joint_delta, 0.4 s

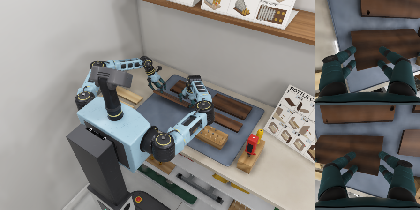R joints 87 12 -101 58 -79 61 -48, 602 -6 95, 12 30 -95, 4 -96 -29, 50, tips 19 -33 131, 19 33 131, -19 35 131, -19 -33 131. L joints 87 41 -100 69 -74 64 -67, 600 209 95, 12 -30 -95, -4 -95 30, 49, tips 19 33 131, 19 -33 131, -19 -35 131, -19 34 131. Torso joints 756. Base. Camera -424 -671 1291, 53 47 -71, 60 -79 -8

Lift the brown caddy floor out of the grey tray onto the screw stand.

R495532483585475464558501t500500500i500500500m500466490r500500500 L490537488579478465540501t500500500i500500500m500534490r500498501 B500500500
